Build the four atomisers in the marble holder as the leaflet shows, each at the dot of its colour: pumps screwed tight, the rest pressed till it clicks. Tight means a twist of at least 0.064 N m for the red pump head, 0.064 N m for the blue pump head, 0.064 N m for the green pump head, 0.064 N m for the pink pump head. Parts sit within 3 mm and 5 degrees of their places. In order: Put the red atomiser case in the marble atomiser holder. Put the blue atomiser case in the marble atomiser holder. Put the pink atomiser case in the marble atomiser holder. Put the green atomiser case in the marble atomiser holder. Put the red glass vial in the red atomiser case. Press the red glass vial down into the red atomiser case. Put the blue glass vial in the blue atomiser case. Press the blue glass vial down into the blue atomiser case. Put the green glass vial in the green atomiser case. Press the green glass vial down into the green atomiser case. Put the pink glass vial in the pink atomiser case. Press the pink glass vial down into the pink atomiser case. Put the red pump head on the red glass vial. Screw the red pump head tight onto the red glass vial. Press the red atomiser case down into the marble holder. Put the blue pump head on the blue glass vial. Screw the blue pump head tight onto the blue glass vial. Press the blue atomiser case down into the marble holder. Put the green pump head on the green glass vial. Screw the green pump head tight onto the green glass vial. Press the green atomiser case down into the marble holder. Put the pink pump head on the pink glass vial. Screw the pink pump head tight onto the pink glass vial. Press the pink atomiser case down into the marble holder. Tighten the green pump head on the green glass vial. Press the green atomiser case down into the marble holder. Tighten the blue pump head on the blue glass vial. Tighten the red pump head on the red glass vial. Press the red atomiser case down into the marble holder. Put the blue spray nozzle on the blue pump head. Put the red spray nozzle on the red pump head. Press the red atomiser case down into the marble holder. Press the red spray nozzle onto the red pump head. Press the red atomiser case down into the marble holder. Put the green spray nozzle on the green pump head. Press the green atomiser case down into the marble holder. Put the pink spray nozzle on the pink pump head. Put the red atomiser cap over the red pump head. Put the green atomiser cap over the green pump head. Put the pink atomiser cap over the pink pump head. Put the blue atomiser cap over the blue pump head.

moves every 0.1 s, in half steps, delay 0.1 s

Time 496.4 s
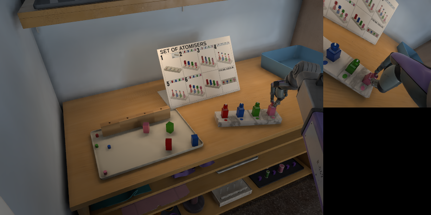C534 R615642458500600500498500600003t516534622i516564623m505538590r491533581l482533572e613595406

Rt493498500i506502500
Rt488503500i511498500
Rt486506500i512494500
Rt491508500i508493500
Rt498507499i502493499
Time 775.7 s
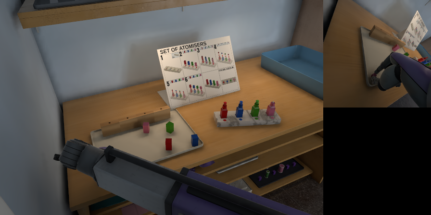C534 R440659387501600499530500595000t515539622i516563622m506534582r492529572l483531563e458609348

Rt500506498m501499496r500499496
R502486501m501499496r500500496l500500499
R502466501m500499496
R502442501
R504426501t501506498m500500497r500500497l501500500
R506416502
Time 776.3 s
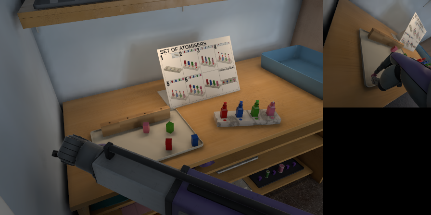C534 R440654388501600500530500595000t515539622i516563622m507533576r492529568l483531560e457604348

R507412504
R508422507
R514444510
R517484511
R516532511
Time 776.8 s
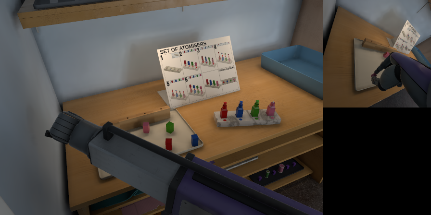C534 R441636389501600499530500595000t515539622i516563622m507533575r492529567l483531560e458589350

R510568507
R507580504
R506574502
R504566501
R502552501
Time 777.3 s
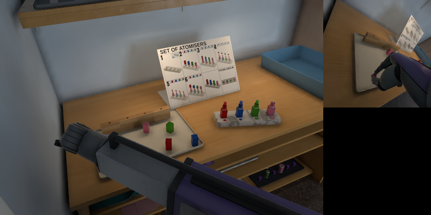C534 R443647390501600499530500595000t515539622i516563622m507533575r492529567l483531560e460600351

R502540501
R502526499
hold
hold
R504498501
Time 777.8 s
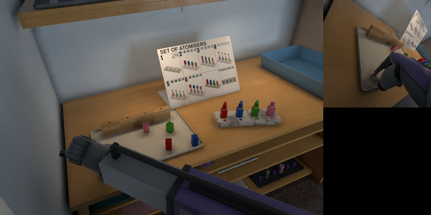C534 R443659390501600499530500595000t515539622i516563622m507533575r492529567l483531560e461608351

hold
hold
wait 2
R502500501
R502502501t502505499i500493499
R502504501
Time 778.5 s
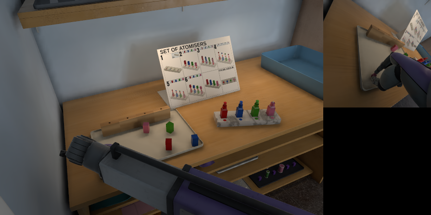C534 R444659390501600499530500595000t515539622i516563622m507533575r492529567l483531560e461608351

R502504499
R502504499t501507497i500495499m500500499
R502498501
R502496501
hold
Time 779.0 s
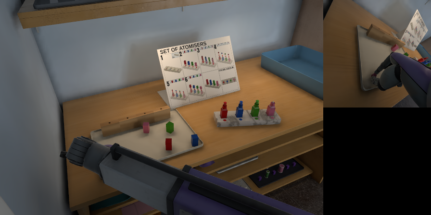C534 R444659390501600500530500595000t516538622i516562622m507533574r492529567l483531560e461609351

hold
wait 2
Rt500503499i500497499r500500499
Rt500501500i500499500r500500499l500500501
Rt500499500i500501500r499500500l499500500
Rr499500500l500500499
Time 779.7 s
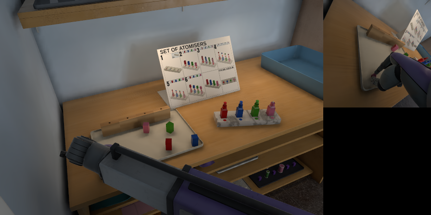C534 R444659390501600499530500595000t516537622i516562622m507533574r492529567l483531560e461609351

Rt500499499i500501500r500500499l501500500
Ri499502500r501500500l501500500
Rt500496500i499505501
Ri499504500
Rt500495500i500501500m500500505r499500503l500500502
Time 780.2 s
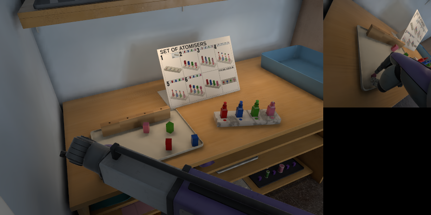C534 R444659390501600499530500595000t516535622i515565623m507533574r492529568l483531559e461609351

Ri500499500m500501506r499500505l500501508
R502490501m500501504r499500505
R502476501t499499500i500499500m500501503r500501503l500501505
R502456501m500501503r500501503
R502438499m499502507l500501502
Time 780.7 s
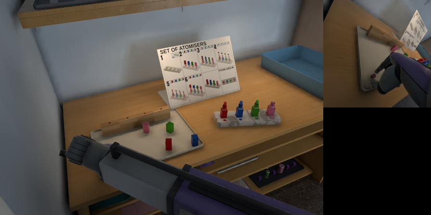C534 R443658391501600499530500595004t516531622i515566623m507534579r492529574l483531566e461608351

R502432499r500501503l500501502
R502442501l500501502
R502462501m500501502l500501502
R502480501l500500503
hold
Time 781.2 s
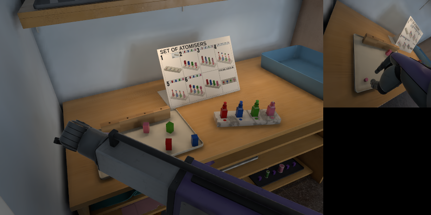C534 R443645390501600499530500595005t515530622i515565623m506536586r492531577l482532568e460597351

hold
Rr499501500
Rt500496501i500505500m500501503
Rt500485503i502517501m499510516
Rt500471502i503530498m498535533
Rt500467500i506529497m499558532
Rt500473498i506522496m501552520
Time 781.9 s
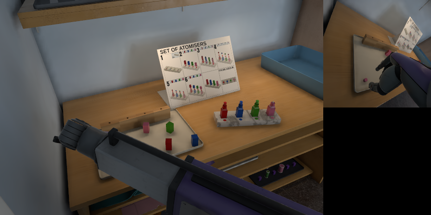C534 R443644390501600499530500595032t515517624i517581623m505547604r491532579l482532570e460596351

Ri505511497m503537504
Rm502517499
hold
Rt500501500i501499501m500499500
R501504502501494502500t500505499i501495501m500493500
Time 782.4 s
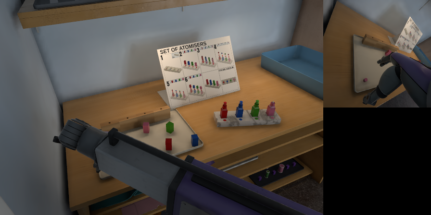C534 R443644390501600499530500595093t515490622i523603619m507604623r491532579l482532570e460596351

R499514502501488502500t500508499i500492502m500490500
R501528502499478502500t500510500i500491503m500489500
R501538502500474500500t500511500m500489500
R502536501502474501500t500511500i500493502m500489500
R502528501502480501500t500511500i500492501m500489500
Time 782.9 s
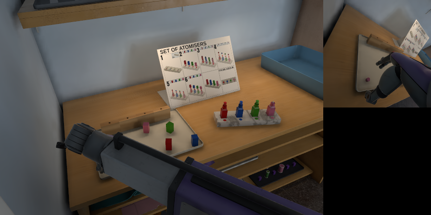C534 R443649391500600500518500598076t515501622i524593622m506591623r491532579l482532570e464600351

R504514499t500509500i500490501m500489500
R504504501499496502500t500507500i500489500m500489500
Rt500506500i500490500m500488500
R502498501t500506500i500491500m500488500
Rt500506500i500491500m500495500
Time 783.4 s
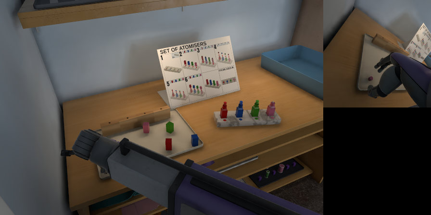C534 R443653391500600500509500600050t515514622i524580623m506576623r491532579l482532570e466604350

Rt500507500i500493500m500495500
Rt500507500i500493500
Rt500508500i500494500
Rt500504500
Rt500505500
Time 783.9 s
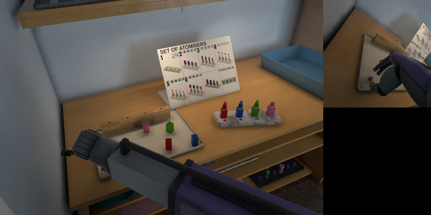C534 R443653391499600500509500600027t515524622i524567623m506565623r491532579l482532570e466604350

R502500501t500503499i500498499m500499499
R502510499t500502500i500500499m500501500
R502518499t500502500i500499500m500499500
R502522499i500501500m500501500
R502522501
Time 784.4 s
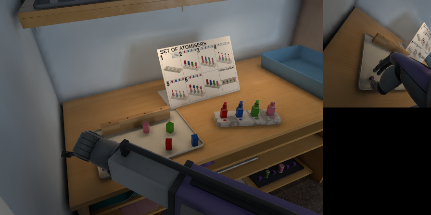C534 R443655391499600500509500600021t515529622i524565623m506565623r491532579l482532570e466606350

R502518501
R502512501500500500500i500501500
hold
Ri500500499
hold
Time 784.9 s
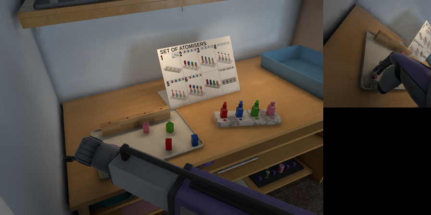C534 R443659391500600500509500600021t515530622i524565623m506565623r491532579l482532570e466609350

hold
Ri500502500
Rt500504500i500499501m500497501
Rt500505500m500496501
Rt500505500i500496500m500495500
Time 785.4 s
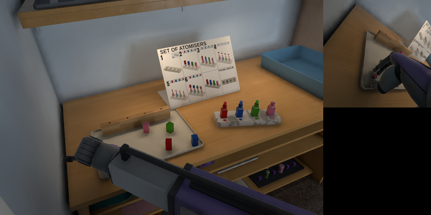C534 R443659391500600500509500600018t515532622i524566623m506564623r491532579l482532570e466609350

Rt500505500i500494499m500494500
Ri500494499m500495500
Rt500503500i500495499m500496500
Rt500503499i500499500m500498499
Rt500508497i499499500m500495498r500499497l501500498
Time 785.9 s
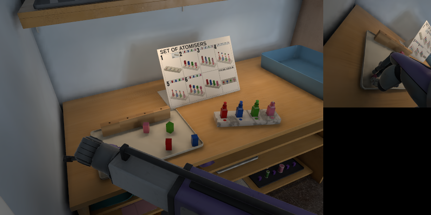C534 R443659391500600500509500600008t515536622i524558622m507559624r491532579l482532570e466609350

Rt501513494i499496499m499493496r501499496l502499496
Rt500506497i500499499m499495497
Rt500507497i500497499m499494497r500499496l502499496
Rt500509496i499496499m500493497r500499496l501499496
Rt500511496r500499496l501499496
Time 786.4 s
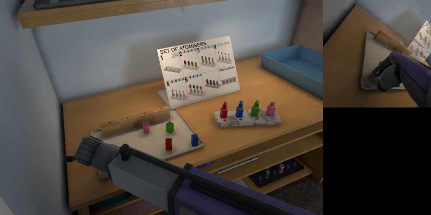C534 R443659391500600500509500600005t516538621i524558622m506558623r492531574l483531565e466609350

Rr500499496l501499496
Rt500511496i499495499m500492497r500499496l501500497
R502494501r500499496
R504476499r500499496l500500498
R510452503
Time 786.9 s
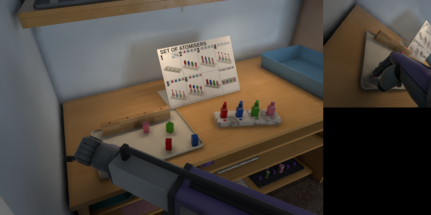C534 R443659391500600500509500600005t516538621i523557622m507558623r492529569l484530560e466609350

R530428511500498500500i500497499r500500496l500501499
R555416520
R579422528
R594434534500498500500r500500497l500500499
R605448539t501513495i499496499m499491496r500500497
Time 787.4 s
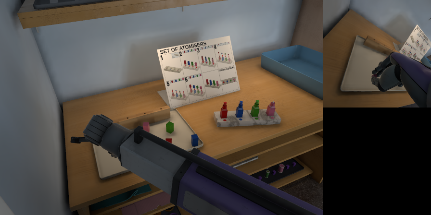C534 R454642395500600500508500600005t516538621i524557622m507558623r492529566l483531558e475596353

R609456540t501514495
R611464541500498500500t501513495
R613470542
R614474544501498498500
R615478542t500511496i499497499
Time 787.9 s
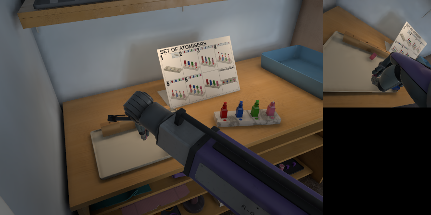C534 R480633405499600500506501600004t516538621i524557622m507558623r492529564l483531556e498588360

R613480542
R613482542502498501500t500510496m499492496
R615486542
R615490542501498498500
R615492542t500512495
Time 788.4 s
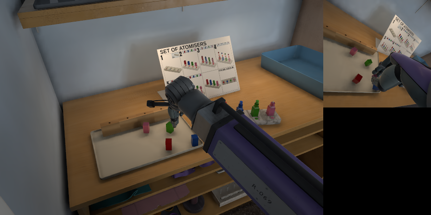C534 R507629416499600500504500600004t516538622i523557622m506557623r492529564l483531556e522585367

R615494542501498498500
R617496543t500513495i499496499m499491496
R613498542
R613498542
R615498542500498500500t501513495i499495499
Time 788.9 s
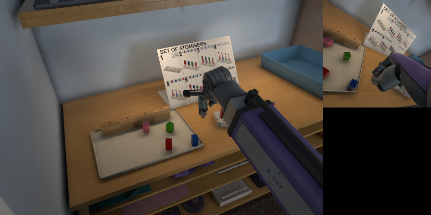C534 R532628425500600500503500600004t515538621i523557622m506558623r492529564l483531556e544584375

R617500543
R617500543501498498500t501514495
R614498544
R614498544
R613500542500498500500t500513495
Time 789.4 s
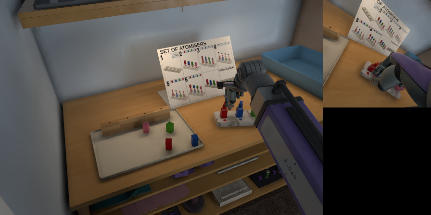C534 R562628437500600499501501600004t515538622i523557622m506557623r492529564l483531556e567584385

R613500542
R613498542502498499500t500511495i500497499m500492496
R613498542
R615500542t500511496
R615506542500498500500m500492497
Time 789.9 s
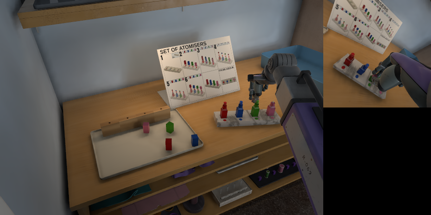C534 R587628447500600500500500600004t515538621i523557622m506557623r492529564l483531556e589584395

R609514540
R600522536501498498500
R576528526t500510496
R549528517t500509496i499498499m499493496
R521518506t500508497i499499500m500493497
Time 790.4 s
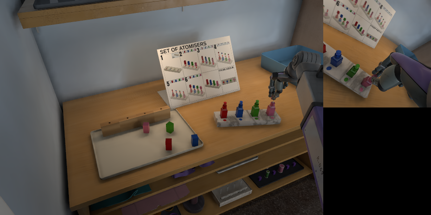C534 R613633457500600500498500600004t515538622i524557622m506558623r492529564l483531556e610587405

hold
Rt500507498m500495498
R498498499t500508497m499493497
hold
hold
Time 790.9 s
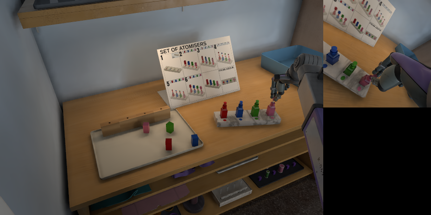C534 R615635458500600500498500600005t515538622i523557622m506558623r492529564l483531556e612589406

hold
R496498499t500509497i500497500
hold
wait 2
R500502500
Rt500507498i500499500
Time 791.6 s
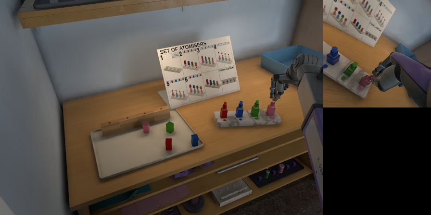C534 R614635458500600500498500600005t515538622i524557622m506558623r492529564l483531556e612589406

R500502500m500494497
hold
Rt499507498
Rt499506498m500495498
Ri499500500l501500502
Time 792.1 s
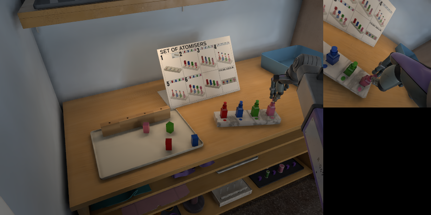C534 R614635458500600500498500600005t515537622i524557622m506558623r492529564l483531556e612589406

Rt499505498
R498498499r499501500l501500503
Rt500506498i500499500
Rt500508497m500494497l501501501
Ri500498499r500500498
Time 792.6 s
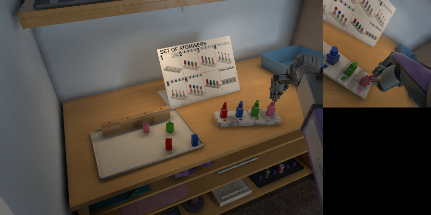C534 R614635458500600500498500600006t515537622i523557622m506558623r492529566l483530558e612589406

Rr500500497
Rt500508497m499493497
R500500500t500511495i499497499m499492496
R500502500i499496499l500499500
R500504500t500511496m500491496
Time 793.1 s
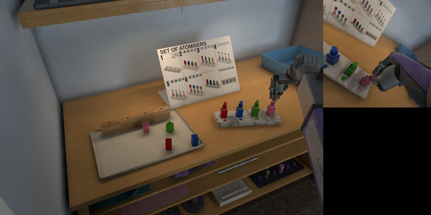C534 R614635458500600500498500600005t515538621i523557621m506558623r492529565l483531557e612589406

R499504498
R499504498
R499504498
R500504500
R500504500
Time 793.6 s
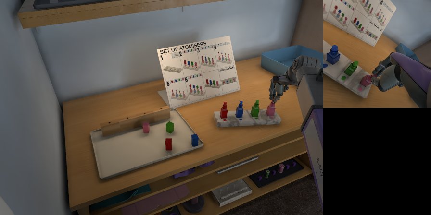C534 R614637458500600500498500600005t515538622i523557621m507558623r492529564l483530557e612590406

hold
R498502499
R498504499
R500498500
R500498500t501514495l501501500
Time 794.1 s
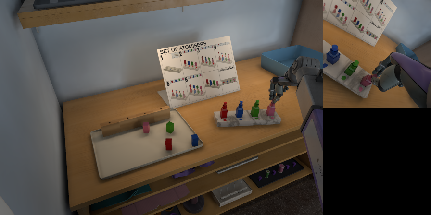C534 R614637458500600500498500600005t515538622i523557621m507557623r492529564l483530557e612591406

hold
hold
hold
hold
Rt501512495
hold
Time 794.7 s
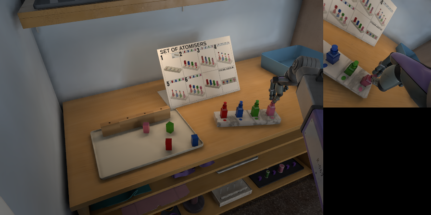C534 R614637458500600500498500600004t515538622i523557621m507558623r492529564l483531556e612591406

R499502498
R499504498
hold
R500506500t501514494i499496499m499490496
R500508500t501516493i499495499m498489495
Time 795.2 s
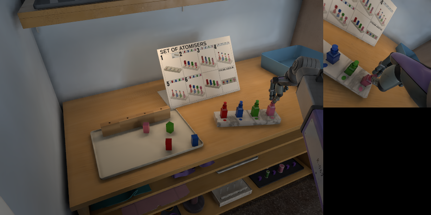C534 R614637458500600500498500600004t515538621i523557621m507558623r492529564l483531556e612591406

Rt502518492i499493498m498488494
R500510500
R500510500t501517493m500490495
R500510500
R500512500
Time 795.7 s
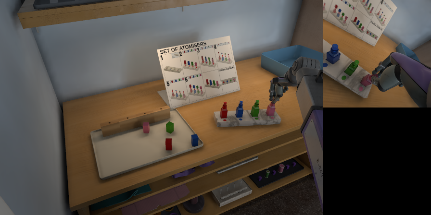C534 R614638458500600500498500600002t516539621i523556621m505556622r492529564l483531556e612591406

R500514500
R500514500
R500514500
R500514500
R499500502
hold
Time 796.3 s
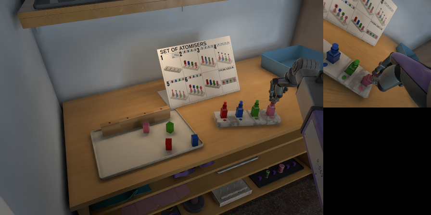C534 R614638458500600500498500600002t516539621i523556621m505556622r492529564l483531556e612592406

Rt499517492m501491496
R501502498
hold
hold
Rt498516493
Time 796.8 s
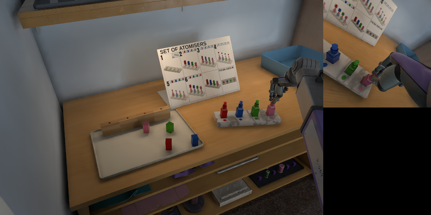C534 R614638458500600500498500600003t516539621i524556621m507557622r492529564l483531556e612591406

hold
R498500499
R498498499
R498496499
Rt498515494i499495499m499491497
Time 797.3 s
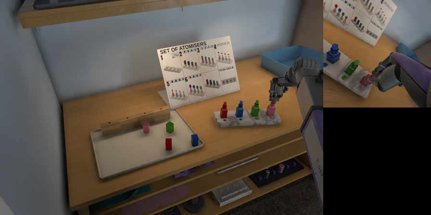C534 R614638458500600500498500600003t516538621i524556621m507557622r492529564l483531556e612591406

R500494500t497510497i499498500m499494498
Rt497511496i499497499m499493497
R500494500t497509496i499499499m500494497
Rt498509496
R501494498t498511495i500498499
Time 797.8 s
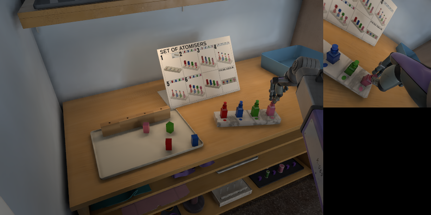C534 R614638458500600500498500600004t515538622i523556621m506557623r492529564l483531556e612591406

Rt499516493i499495499m499491496l501500501
Rt499518492i499493498m499490495
R498494499
Rt499518492m500489495
hold
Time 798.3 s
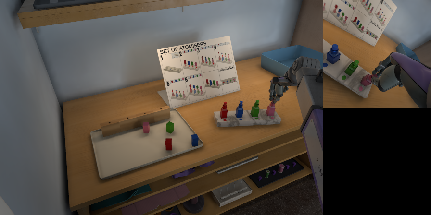C534 R614637458500600500498500600004t515538621i524556621m506557623r492529564l483531556e612591406

Rt500519492
hold
R499498498
hold
hold
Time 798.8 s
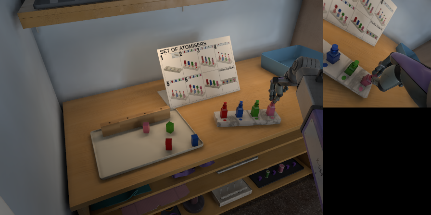C534 R614638458500600500498500600003t515538622i524556621m507557623r492529564l483531556e612591406

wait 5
Rt500514494i499496499m499491496
Rt500505499i500499500m500497499l500500501
Rt500499500i500501500m500501500r500500499l500500499
Rr501500500l501500500
Ri500501500m500501500r500500501l501500500
Rt500499500i500501500m500501500r499500500
Rt500497500i500503500m500503500r499500500
Rt500491499i500509500m500509499r500500503l500499504
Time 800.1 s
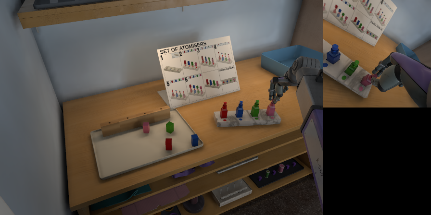C534 R614637458500600500498500600008t515536622i524558622m506560623r492529564l483531556e612591406

Rt500491500i500512501m500511499r500500503l500500509
Rt500494500m500506499r499501510l500500506
Ri500505501m500501500l500502509
Rr499501507
R500496500i500499500r500501503l500501505
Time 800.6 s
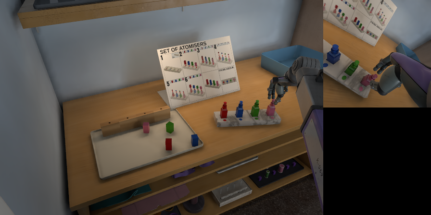C534 R614637458500600500498500600027t515527622i524570622m507569622r491530573l482531564e612591406

R498476499r500501502
R493456496i500498500r500501501l500501502
R462448487l500501502
R428452475l500501502
R402466465500502500500
